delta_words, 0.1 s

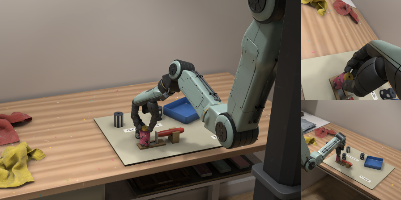R 1 841 1579, 0 100 1, -87 0 49, 18, tips 20 35 149, 31 72 150, 8 72 149, -14 51 67. Base. Camera 933, 1 42 91, 100 -2 0

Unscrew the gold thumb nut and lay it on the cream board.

R right 0 ccw 17 close 15t499507498i499497499m500496498r500500500 B500500500
